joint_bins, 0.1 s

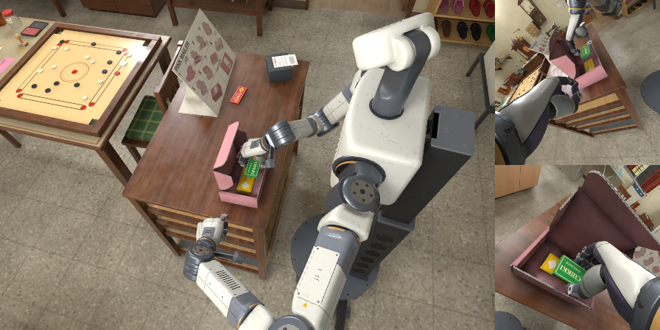R joints 23 7 -55 123 -5 -107 47, 410 25 940, -1 -1 -100, 99 13 -1, 45, tips 15 15 124, 21 75 125, 4 76 125, -12 75 121, -28 90 109. L joints 105 87 -128 110 133 -47 -76, 407 324 967, 3 -17 -98, -29 94 -17, 0, tips 33 -78 95, 29 -110 122, 5 -40 64, -10 -37 59, -22 -38 54. Torso joints 760. Base. Camera 132 616 1965, 24 -48 -84, -93 -36 -7

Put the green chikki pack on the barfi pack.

127 130 125 119 128 138 131 81 128 128 128 128 128 128 128 128 128 128 128 128 128 128 128 128 128 128 128 128 128 128 0 128 128 128 128 128 128 128 128 128 128 128 128 128 128 128 128 128 128 128
